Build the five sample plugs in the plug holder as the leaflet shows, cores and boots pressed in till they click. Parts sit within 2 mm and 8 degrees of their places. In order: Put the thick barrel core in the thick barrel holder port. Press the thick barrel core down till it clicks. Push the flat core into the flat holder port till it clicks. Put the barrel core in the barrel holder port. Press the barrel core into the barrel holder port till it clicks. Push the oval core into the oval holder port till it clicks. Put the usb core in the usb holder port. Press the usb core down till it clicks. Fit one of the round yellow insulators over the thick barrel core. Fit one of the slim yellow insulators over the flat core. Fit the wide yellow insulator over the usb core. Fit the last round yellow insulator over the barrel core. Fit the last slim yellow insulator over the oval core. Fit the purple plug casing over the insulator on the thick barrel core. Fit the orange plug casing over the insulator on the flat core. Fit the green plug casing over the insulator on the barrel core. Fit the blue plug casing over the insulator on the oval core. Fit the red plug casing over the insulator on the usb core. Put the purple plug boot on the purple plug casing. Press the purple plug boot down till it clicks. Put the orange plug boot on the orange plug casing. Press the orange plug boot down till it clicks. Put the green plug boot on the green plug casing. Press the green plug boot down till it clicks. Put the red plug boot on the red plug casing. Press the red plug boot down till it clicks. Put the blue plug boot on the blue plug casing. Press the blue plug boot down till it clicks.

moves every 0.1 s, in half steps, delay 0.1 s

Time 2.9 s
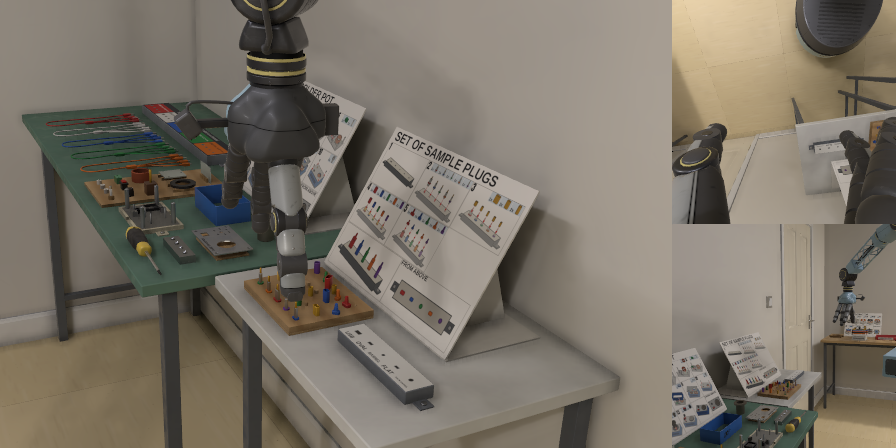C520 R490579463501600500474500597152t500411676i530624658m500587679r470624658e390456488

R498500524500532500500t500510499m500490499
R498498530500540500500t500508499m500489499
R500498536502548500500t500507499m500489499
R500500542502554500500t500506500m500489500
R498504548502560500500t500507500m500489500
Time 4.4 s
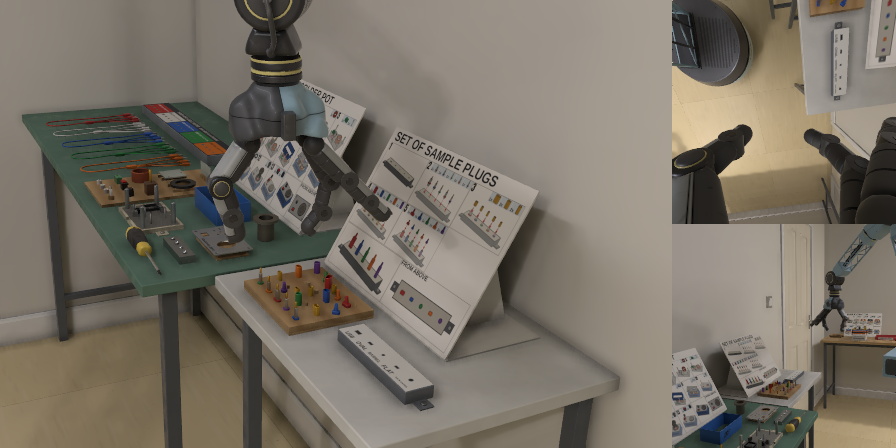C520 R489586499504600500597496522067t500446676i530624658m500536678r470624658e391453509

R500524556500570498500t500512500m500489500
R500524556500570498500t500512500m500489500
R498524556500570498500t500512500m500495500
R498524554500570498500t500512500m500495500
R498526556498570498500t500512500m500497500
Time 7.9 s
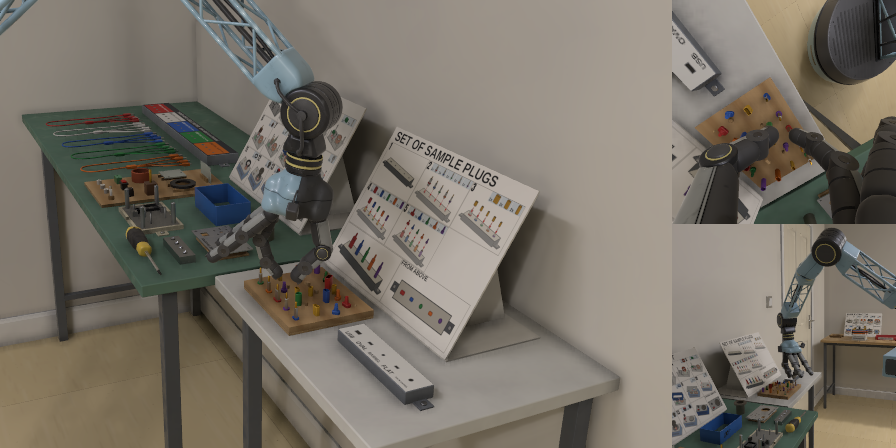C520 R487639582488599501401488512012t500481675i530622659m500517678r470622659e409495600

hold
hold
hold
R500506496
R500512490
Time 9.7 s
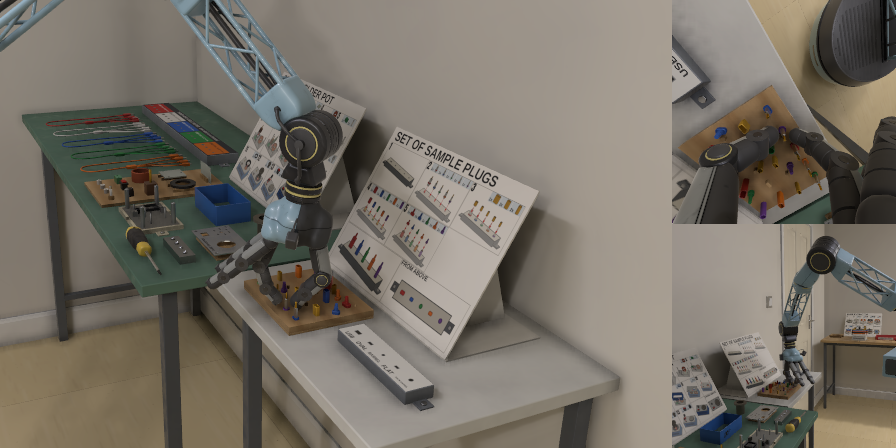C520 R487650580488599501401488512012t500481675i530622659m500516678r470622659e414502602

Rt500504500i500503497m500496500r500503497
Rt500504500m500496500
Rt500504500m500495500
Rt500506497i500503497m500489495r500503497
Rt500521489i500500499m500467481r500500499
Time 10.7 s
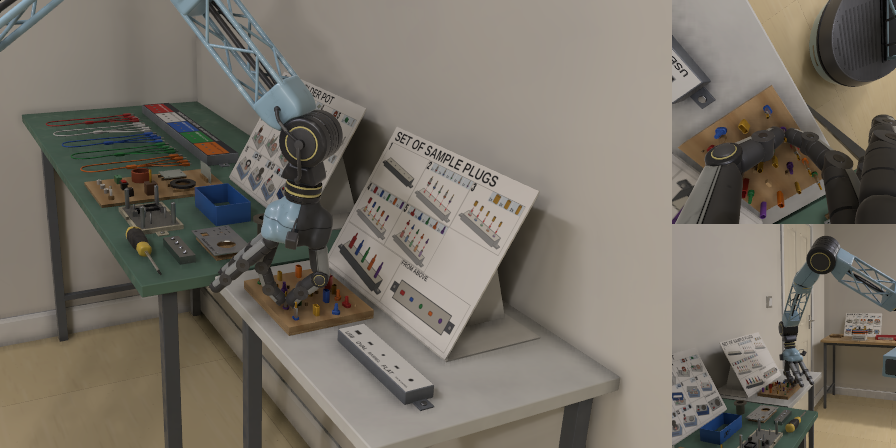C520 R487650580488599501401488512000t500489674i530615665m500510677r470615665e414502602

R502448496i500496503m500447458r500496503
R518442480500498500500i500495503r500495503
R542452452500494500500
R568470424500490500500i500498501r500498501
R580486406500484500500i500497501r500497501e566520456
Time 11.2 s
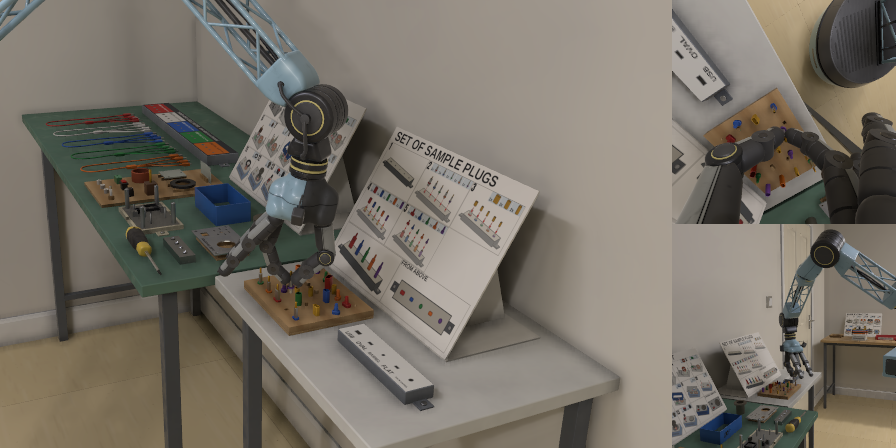C520 R491638575488599501401488510000t500489674i530606671m500510677r470606671e413496598

R584496400500476500500i500497502r500497502e574528452
R586502400500470500500i500496502r500496502
R588500402500468500500i500495502r500495502
R586500400500466500500i500498501r500498501
R584500400500466498500i500497501r500497501
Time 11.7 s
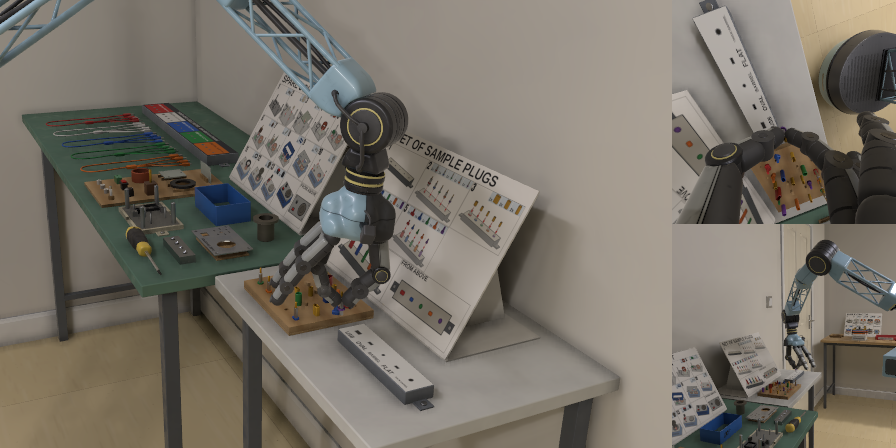C520 R513636550487599498402487488000t500489674i530601674m500510677r470601674e431503585

R584502400502466498500i500496502r500496502
R578506408502468498500i500496501r500497501
R568518422500472498500i500496501r500496501
R548528448500478498500
R524532472500486498500
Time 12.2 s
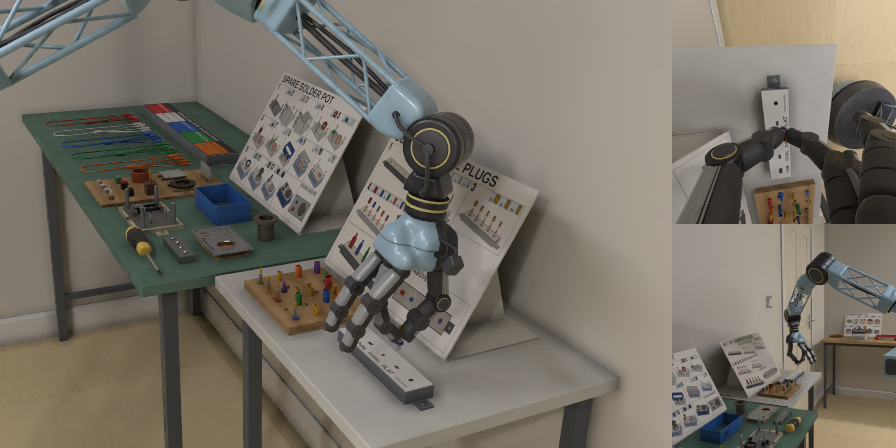C520 R533638526488599495409487460000t500489674i530596676m500510677r470596676e448512567

R508526492500492498500
hold
hold
hold
hold
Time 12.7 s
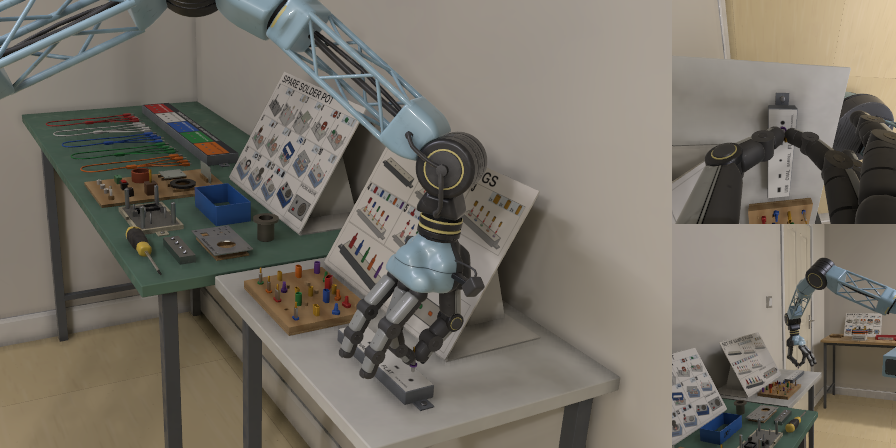C520 R537643523489599494412488454000t500489674i530594676m500510677r470594676e452516564

R500502500
R500508498498500500500
R498510496496500500500
R500512498496500500500
R500510498
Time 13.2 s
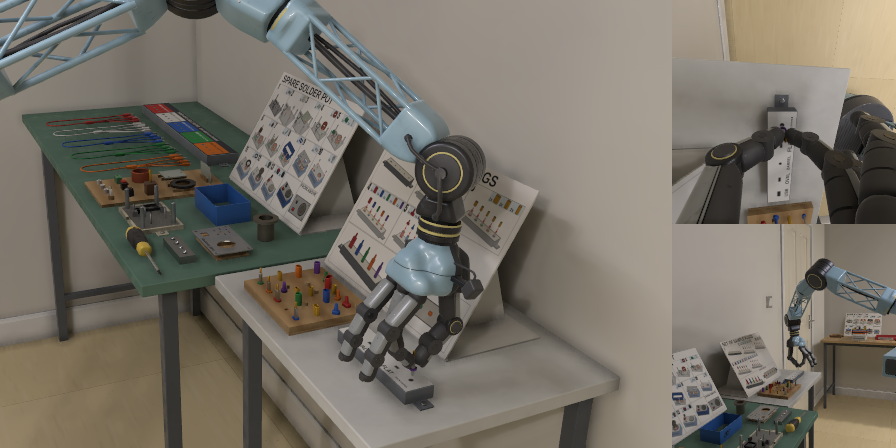C520 R536645522489599492412487454000t500489674i530594676m500510677r470594676e452517565

R498510500498500500500
R498508502
R496506504
R498508500
R498510498
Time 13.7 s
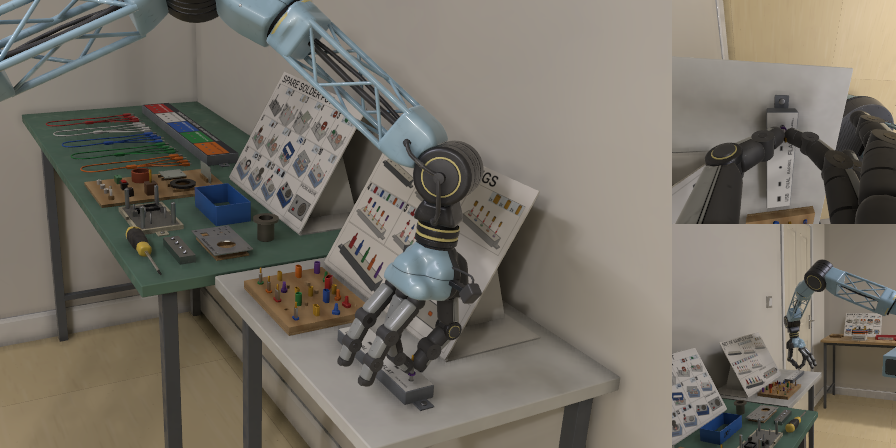C520 R536647522489599492412486454000t500489674i530594676m500510677r470594676e452518566

R500510500
hold
hold
R500500500t500534479m500447457
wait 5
Rt500521489m500464478
Rt500504498m500493497
Rt500499500m500500501
Rm500501500
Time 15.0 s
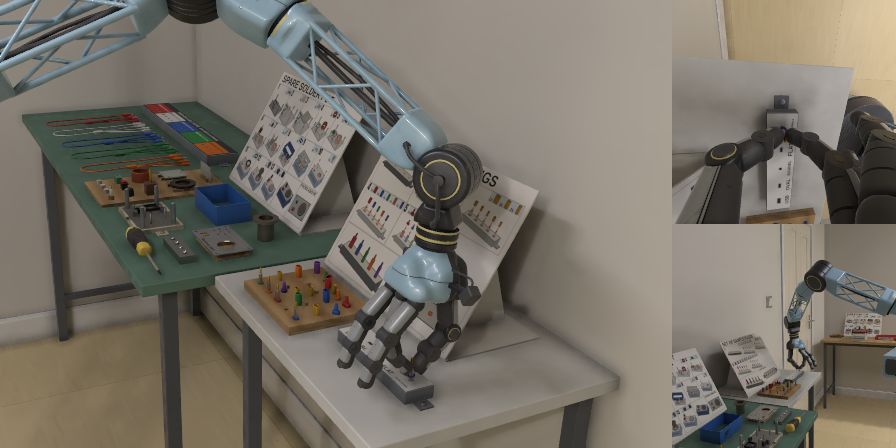C520 R536647523489599492412486454003t500487674i530594676m500513678r470594676e452518566

Rt500499500
hold
Rt500497500i500502499m500502499r500502499
Rt500497500
Rt500497500m500502499
Ri500505498m500502500r500505498
Rt500498501i500514493r500514493
Rt500498501i500517491m500502501r500517491
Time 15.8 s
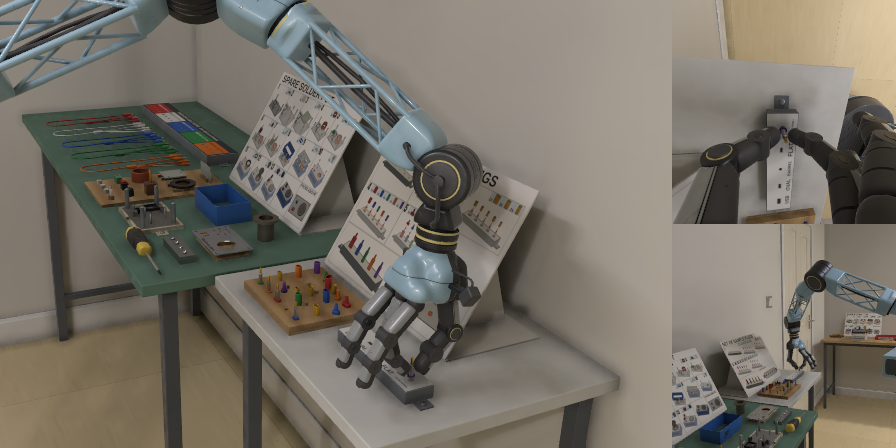C520 R536648523489599492412486454009t500483674i530598674m500515677r470598674e452519566

R500496500t500498501i500516490r500516490
R500488500t500498501i500515489r500515489
R498480498504500496500i500512491r500512491
R496472498508500488500i500509493r500509493
R494468496512500482500
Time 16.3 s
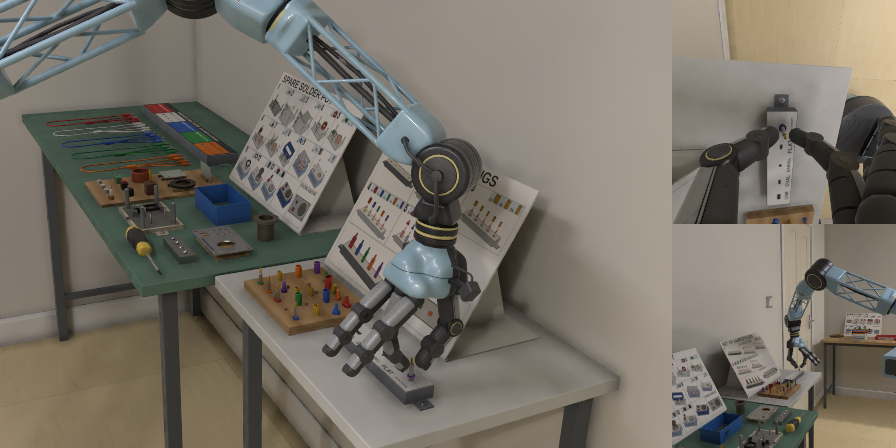C520 R536645522491599493412489454012t500481676i530622659m500517678r470622659e452517566

R492474496514500480500
R492484494510500484500
R496494496506500492500
hold
hold
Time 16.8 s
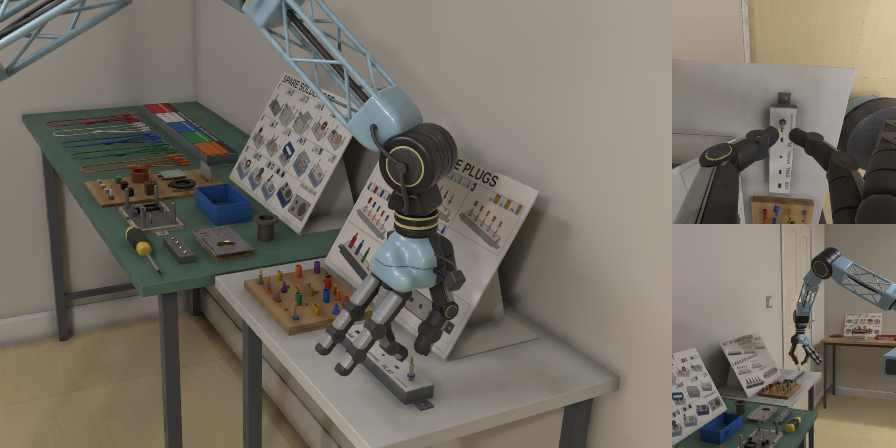C520 R535640522504600502412504453013t500481676i530624657m500517678r470624658e447504560

hold
R492498496502500496500
R486500492504500492500
R482500490504500490500
R484500494504500492500
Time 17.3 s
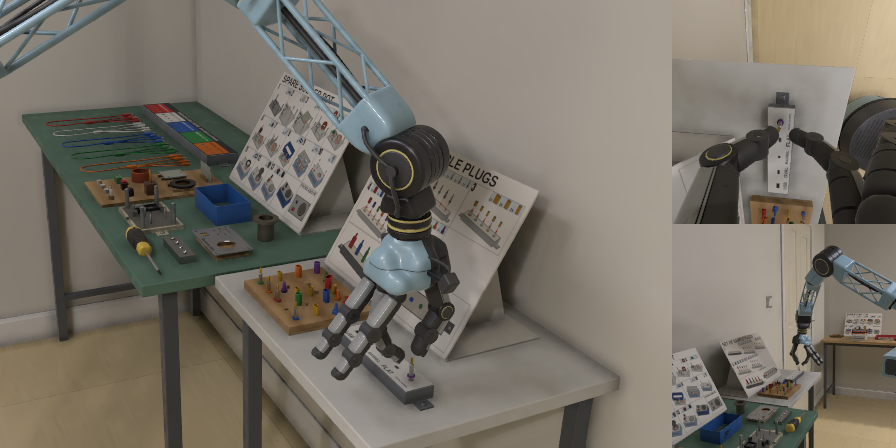C520 R533640521507600503412508454013t500481676i530624657m500517678r470624658e446502559

R488504498504500494500
R494504496
R496508496
R500512500
R502518502
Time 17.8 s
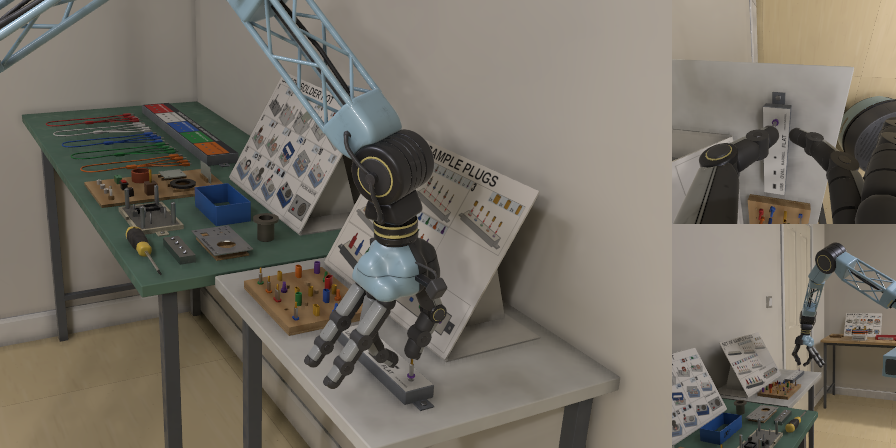C520 R531642520511599506412512454012t500481676i530624657m500517678r470624658e444498555

R502526500500500500500
R502528500t500498501
R500524500
R498522500t500496502
R496522500t500495503
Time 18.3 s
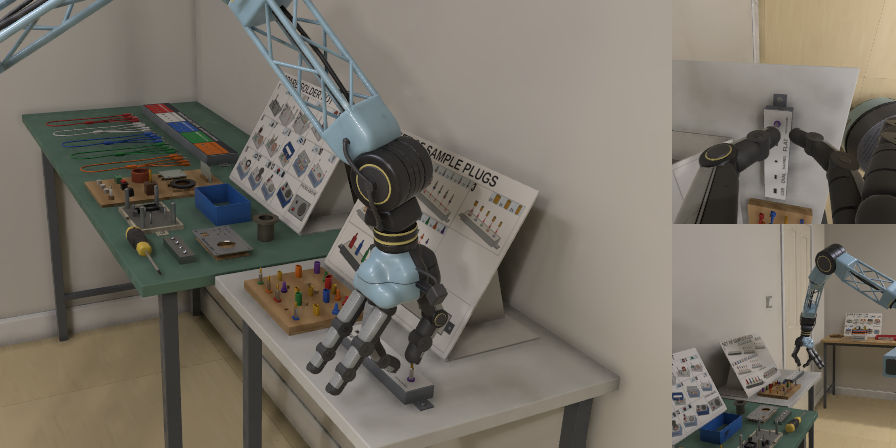C520 R532644520512599506412514454010t500483674i530624657m500517678r470624658e445499555

R494516500
R494508498t500494504
R494500498t500494504
R496490500
R498488500
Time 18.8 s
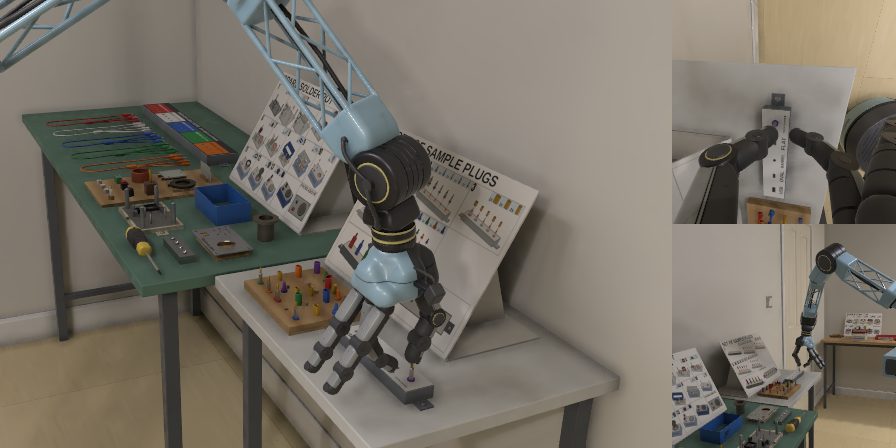C520 R531643519512599506412513454014t500479677i530624657m500517678r470624658e445499554

R500486500t500499500
R500480500t500502498
R500476500t500503498
R500482500
hold
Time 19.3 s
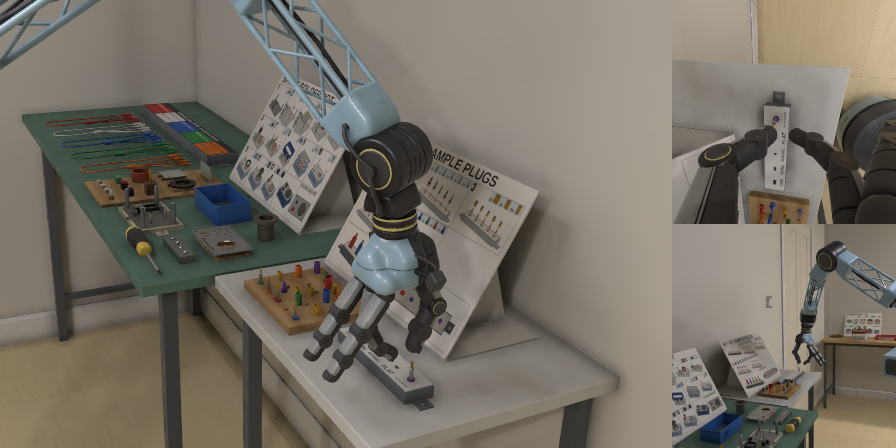C520 R531638519511599506412512454015t500479676i530624657m500517678r470624658e443497555

hold
R500500500
R498498502
R494500510500498500500t500501500
R486500520500496502500
R474500538498492504500
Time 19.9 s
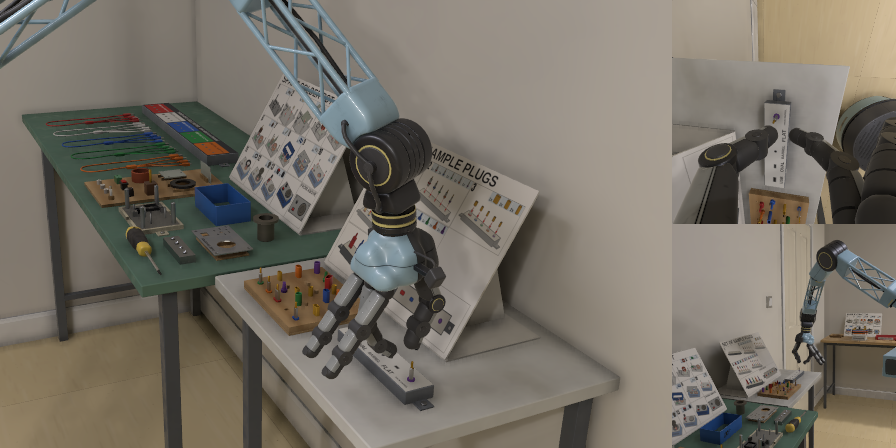C520 R530638521511599506413512453014t500480676i530624657m500517678r470624658e442496556

R462500556496490506500t500501500
R446500580496488506500
R436500594496484508500
R430498606494482508500
R426500610494482508500
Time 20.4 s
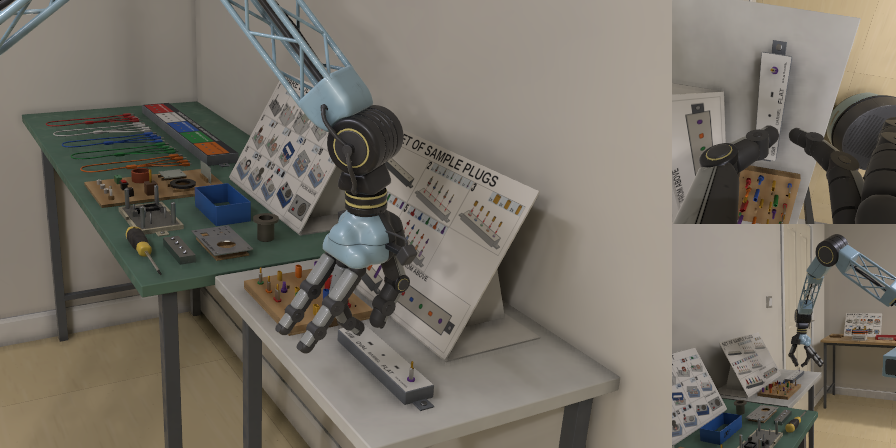C520 R516638542504600503419505442013t500481676i530624657m500517678r470624658e432491569

R424500614494480510500
R422500612492480510500
R424500614492480510500
R424500616492480510500e434498574
R424500614494482508500
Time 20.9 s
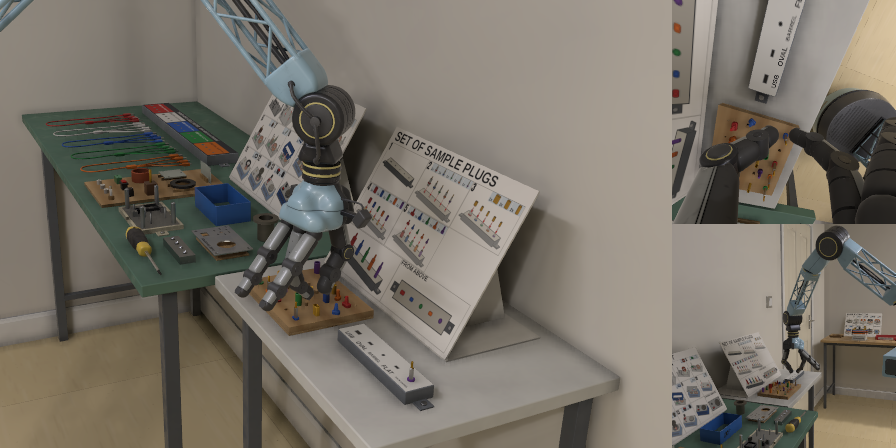C520 R498638568498600497429496430013t500481676i530624657m500517678r470624658e419488582

R424502612494484508500
R432502600494486506500
R444506586494488504500
R460514558496492504500
R476518534498494504500
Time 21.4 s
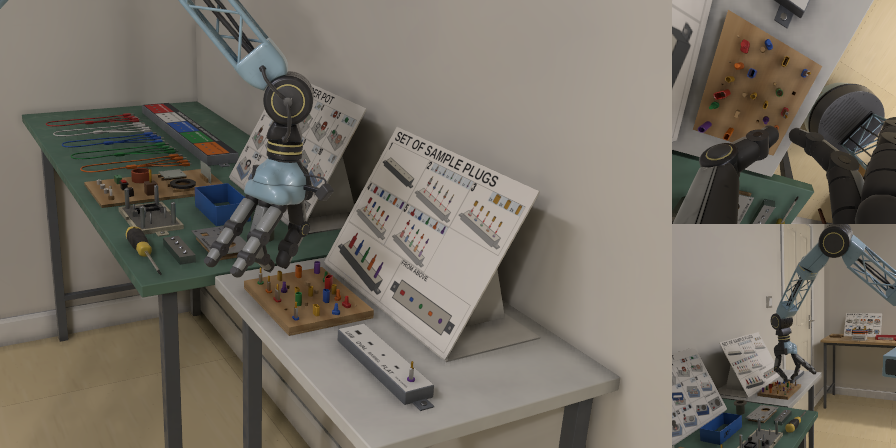C520 R480639594494599491439489422013t500481676i530624657m500517678r470624658e403488598

R490514512
hold
R500500500
hold
hold
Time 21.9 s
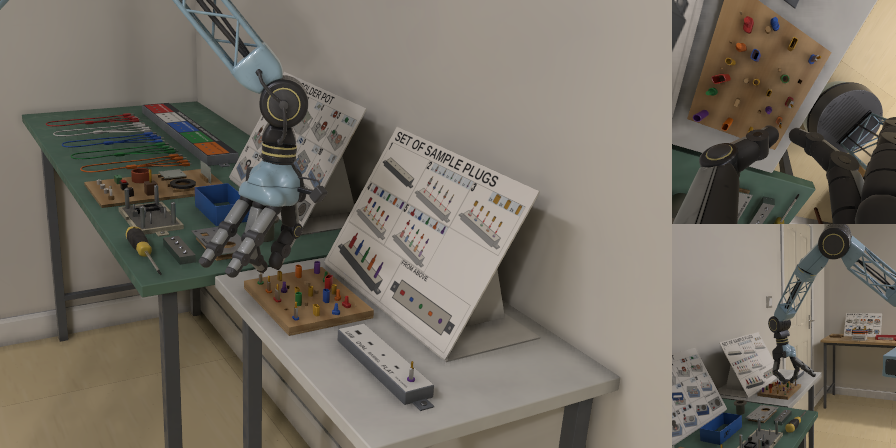C520 R478641596493599490440488421013t500481676i530624657m500517678r470624658e402490600

hold
R500514500
R502528502500502500500
R502536502
R502534502
R500528500
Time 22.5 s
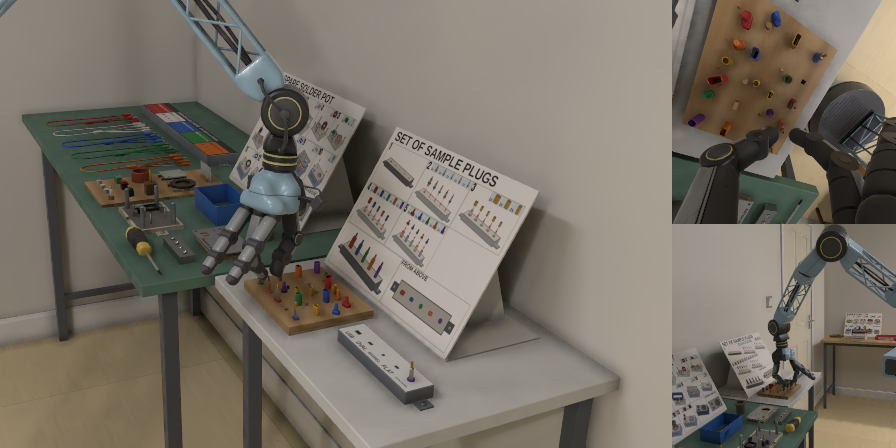C520 R478647597492599490440487421013t500481676i530624657m500517678r470624658e405494602

R500520500
hold
hold
hold
R500494500
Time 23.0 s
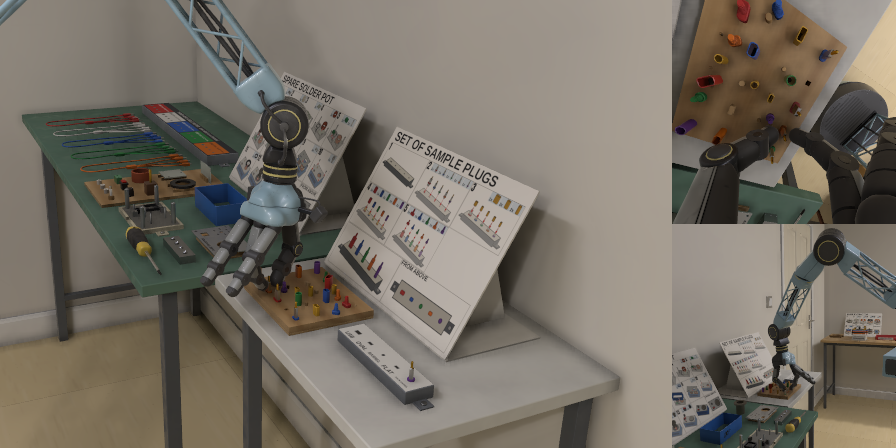C520 R478650597492599490440488421013t500481676i530624657m500517678r470624658e406495603

R500484500
R500470500
R500460500
R500462500
R500472498
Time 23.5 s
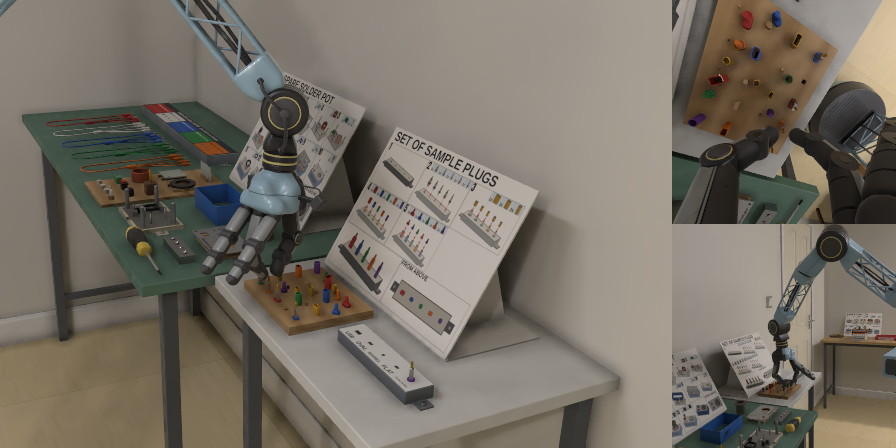C520 R478643597493599490440488421013t500481676i530624657m500517678r470624658e404492601

hold
R500496500
hold
hold
R500514500
R498528500
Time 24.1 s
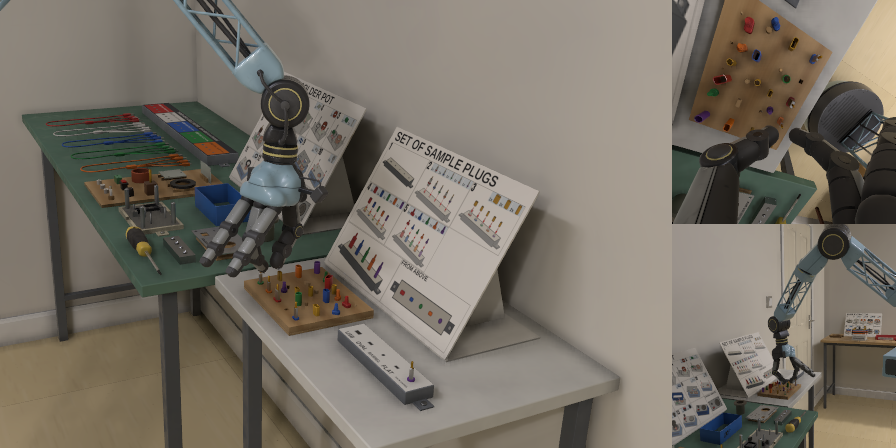C520 R478641597493599490440488421013t500481676i530624657m500517678r470624658e402490601

R498536500
R500534500
R500528498
R500520500
hold
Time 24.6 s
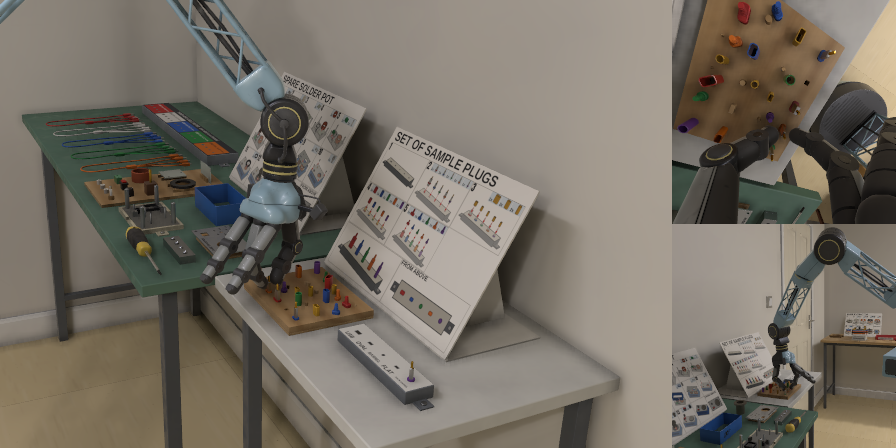C520 R478649597492599490440487421013t500481676i530624657m500517678r470624658e405495603

hold
hold
R500492498
R500484498
R500470500
R500462500
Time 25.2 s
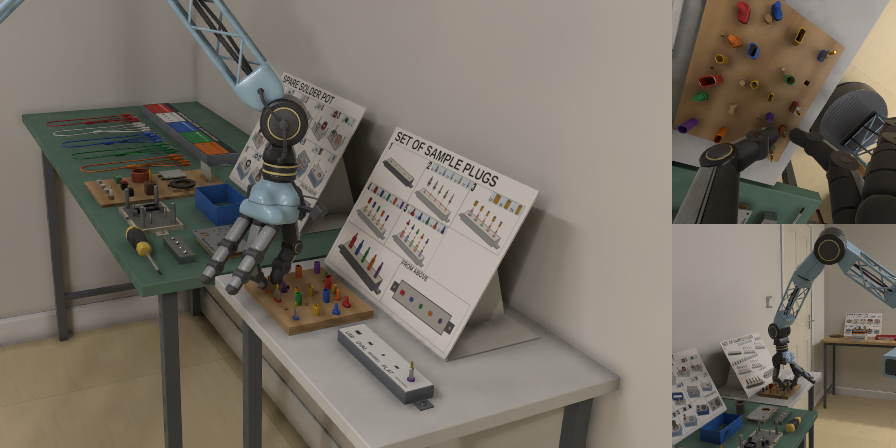C520 R478648597493599490440488421013t500481676i530624657m500517678r470624658e405494602

R500462500
R500472500500502500500
R500486500
hold
hold
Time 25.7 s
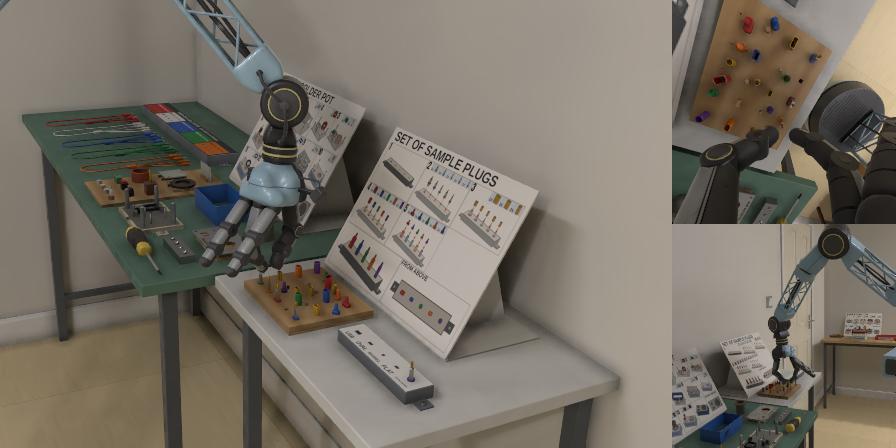C520 R478641597493599490439488422013t500481676i530624657m500517678r470624658e402490600

hold
R500514500500498500500
R500528498
R500536498
R500534498
R498528500
